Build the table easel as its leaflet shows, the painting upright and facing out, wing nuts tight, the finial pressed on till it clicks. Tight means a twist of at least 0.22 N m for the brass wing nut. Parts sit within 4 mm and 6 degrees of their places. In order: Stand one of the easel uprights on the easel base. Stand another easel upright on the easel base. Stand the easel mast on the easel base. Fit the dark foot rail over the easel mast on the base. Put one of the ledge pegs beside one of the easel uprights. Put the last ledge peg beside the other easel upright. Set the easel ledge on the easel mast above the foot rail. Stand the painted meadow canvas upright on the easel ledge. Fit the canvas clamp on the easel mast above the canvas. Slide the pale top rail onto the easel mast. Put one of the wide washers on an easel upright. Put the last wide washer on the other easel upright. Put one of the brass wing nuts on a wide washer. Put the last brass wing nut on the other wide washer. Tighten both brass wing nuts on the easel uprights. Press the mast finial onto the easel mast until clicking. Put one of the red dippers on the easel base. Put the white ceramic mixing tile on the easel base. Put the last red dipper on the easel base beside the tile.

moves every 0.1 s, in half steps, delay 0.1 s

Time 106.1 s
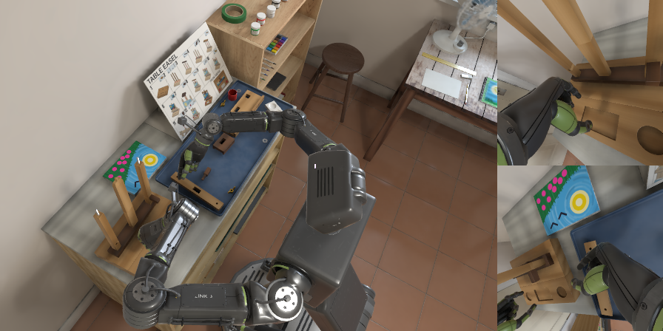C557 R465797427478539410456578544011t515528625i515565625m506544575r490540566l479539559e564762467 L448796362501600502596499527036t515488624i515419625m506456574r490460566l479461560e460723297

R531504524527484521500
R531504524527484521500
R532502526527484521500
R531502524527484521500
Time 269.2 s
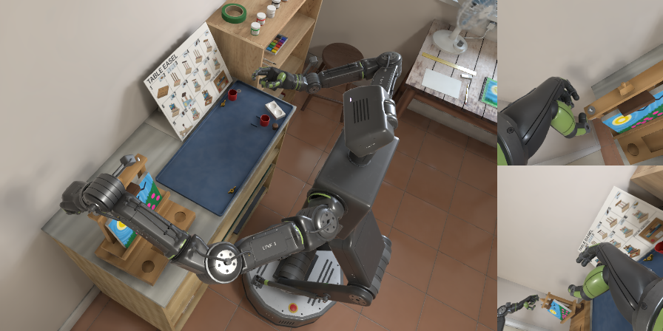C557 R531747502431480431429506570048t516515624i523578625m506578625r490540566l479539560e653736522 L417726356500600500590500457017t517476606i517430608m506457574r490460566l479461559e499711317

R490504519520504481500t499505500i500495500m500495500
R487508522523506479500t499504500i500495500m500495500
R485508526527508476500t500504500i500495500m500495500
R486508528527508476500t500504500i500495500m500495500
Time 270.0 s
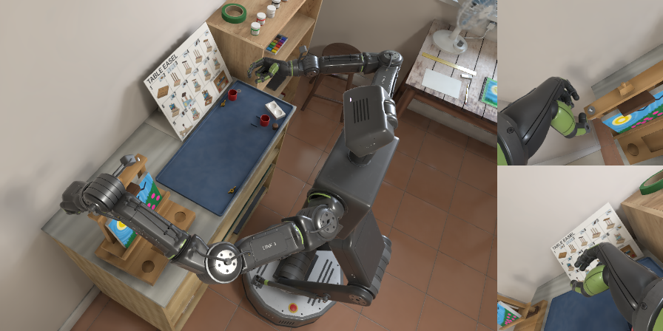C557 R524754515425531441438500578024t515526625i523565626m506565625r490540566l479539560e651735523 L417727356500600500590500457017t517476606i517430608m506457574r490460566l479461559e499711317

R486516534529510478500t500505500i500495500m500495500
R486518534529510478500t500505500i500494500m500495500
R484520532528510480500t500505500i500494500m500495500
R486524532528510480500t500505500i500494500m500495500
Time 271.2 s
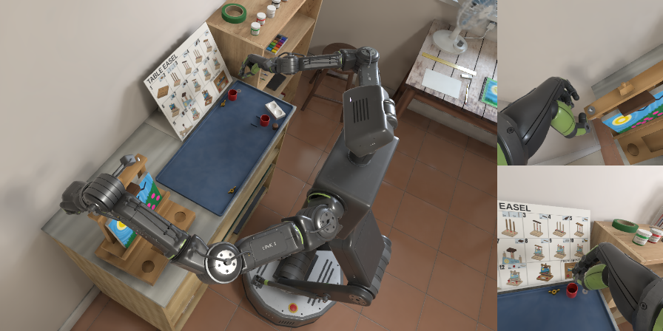C557 R516778540448585499453472584000t515541624i523550625m506550625r490540565l479539558e629739529 L417726356500600500590500457017t517476606i517430608m506457574r490460566l479461559e500711317

R495558535527512478500t500503499r500500497
R496560533527512478500r500500497l500501498
R498564531525512477500r500501498e450518501
R498566531525512478500e449518499
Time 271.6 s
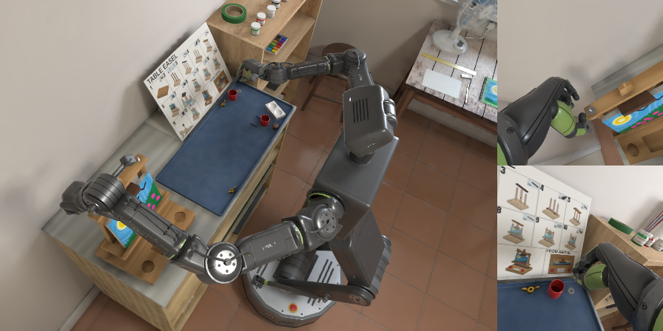C557 R515792548464591521454464581000t515541624i523550625m507550625r490540561l479540555e619743529 L417727356500600500590500457017t517476606i517430608m506457574r490460566l479461559e500711317

R499560526522510481500r499501499
R501552522516508484500 L504496499
R502536516513506488500
R503522510509504493500
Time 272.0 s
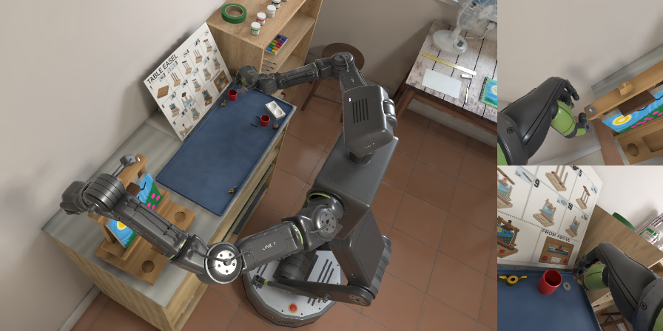C557 R515803554477591535455458579000t515541624i523550625m507550625r490541561l479540555e611747528 L417727356500600500590500457017t517476606i517430608m506457574r490460566l479461559e500711317

R503510504
hold
hold
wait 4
R503498504
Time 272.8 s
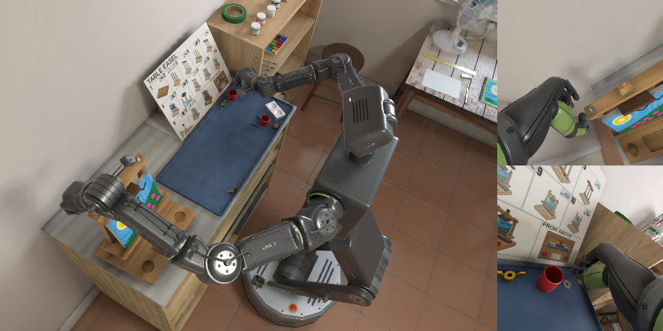C557 R515805555479591537455458578000t515541624i523550625m507550625r490541561l479540555e610748527 L417726355500600500590500457017t517476606i517430608m506457574r490460566l479461559e500711317

hold
hold
hold
R502512500
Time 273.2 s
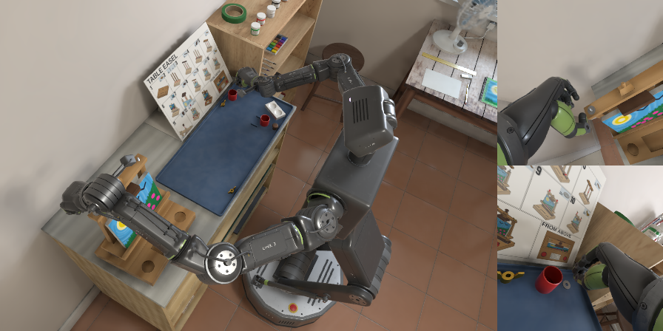C557 R515805555479591537455458578000t515541624i523550625m507550625r490541561l479540555e610748527 L417726356500600500590500457017t517476606i517430608m506457574r490460566l479461559e500711317

R500524498
R500526498
R500522498
R502516500
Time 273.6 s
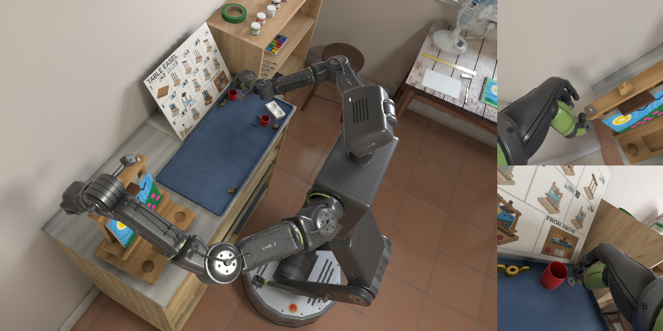C557 R515811555479591537455458578000t515541624i523550625m507550625r490541561l479540555e608751527 L417726356500600500590500457017t517476606i517430608m506457574r490460566l479461559e500711317

R502510502
hold
hold
hold
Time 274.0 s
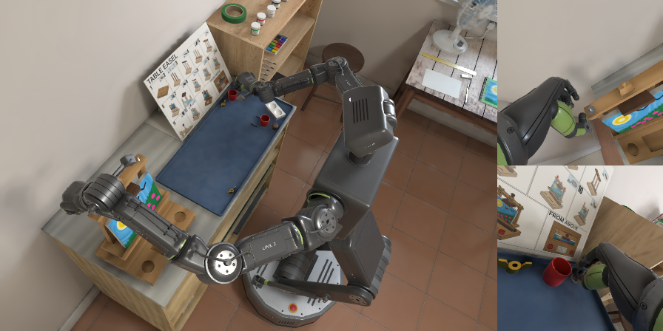C557 R515812555479590537455457578000t515541624i523550625m507550625r490541561l479540555e608751527 L417726356500600500590500457017t517476606i517430608m506457574r490460566l479461559e500711317

R502500498
R502504500
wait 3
R502502500
hold
R502504500t501505499i500497499m499497499
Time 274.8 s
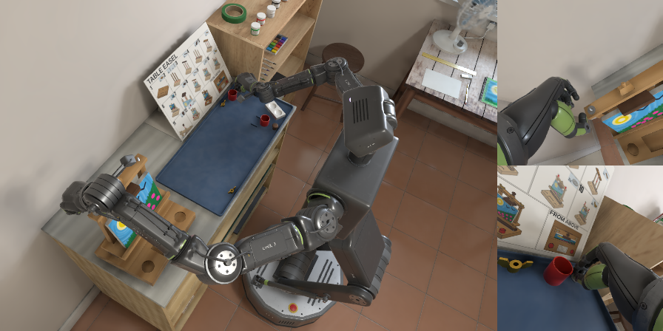C557 R515813555479590537455457578000t515542624i523550625m507550625r490541561l479540555e608752526 L417726355500600501590500457017t517476606i517430608m506457574r490460566l479461559e500711317

Rt501507498i499496499m499496499r500501498l500501499
R502502500m499496498l500501498
Rr500501497
Rm500496498l500501498
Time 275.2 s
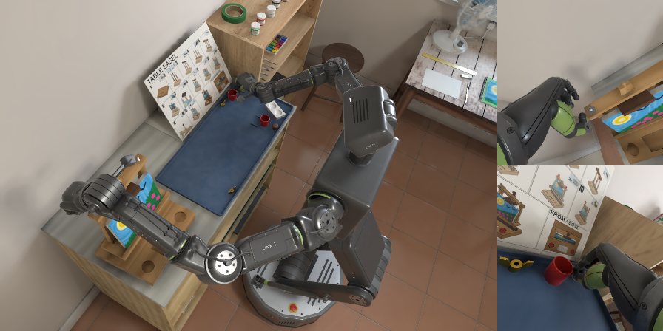C557 R515813555479590537455457578000t515543624i523551626m506550625r490542558l478542552e608752526 L417727355500600501590500457017t517476606i517430608m506457574r490460566l479461559e500711317

Rr500501498l500501498
Rr500501498
R504500499
R511500492
R518500484t500502499i500498499m499498499e508492503
R520500481t500501499m499499499r500500501l501499501
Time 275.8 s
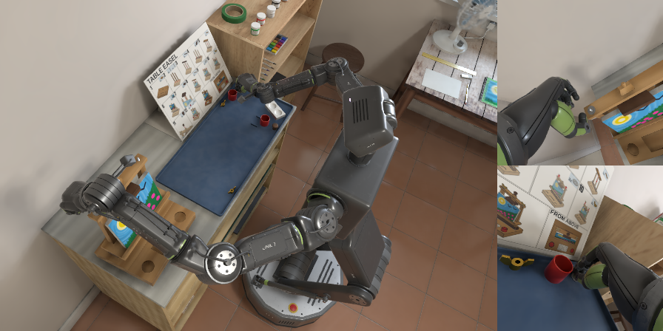C557 R516813553479590537455457578000t515543624i524551626m506550625r490543556l478542551e609751527 L417727356500600500590500457017t517476606i517430608m506457574r490460566l479461559e500711317

R522500481t501502499i500497499m500498499r500499503l501499502
R522500481m500498499r500499503l501499502
R519500479t501506498i499496498m500497498r500500501
R520500481r500501499l500500499
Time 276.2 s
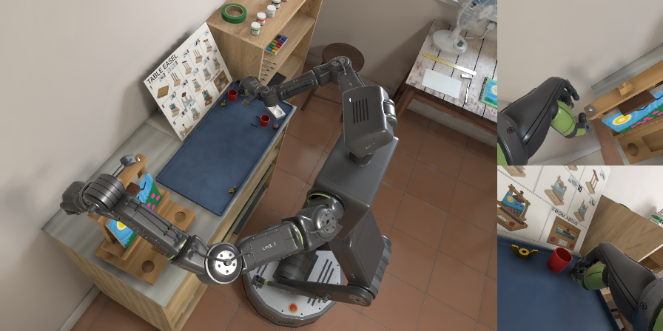C557 R520813549479590537455457578000t516543623i524550625m506550625r490542559l479541553e612751527 L417726355500600501590500457017t517476606i517430608m506457574r490460566l479461559e500711317

R520500481r500501498l500501498
R514498486t500501500i499498500m500499500l500500499
R509498493r500499501l501500501
Rt500501500r500499502l501499502
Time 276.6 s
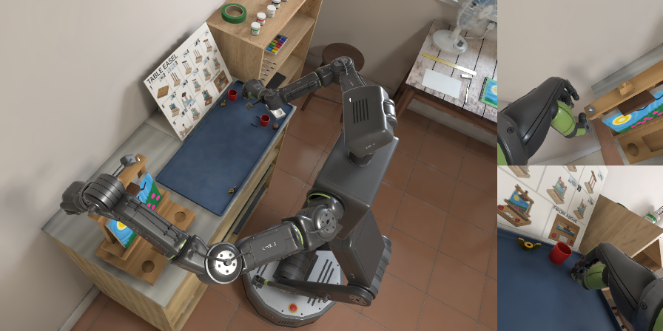C557 R523813546479590537455457578000t515543623i524551626m506551625r490542558l478541552e614751527 L417726355500600501590500457017t517476606i517430608m506457574r490460566l479461559e500711317

R502498500t500503499i499497499m500497499r500499502
R502488500t501506498i499496498m500496498r499500500
R502476500t500502499i499498499m500498499r500501498l500501499
R502468502t500501499r500501499l500500499
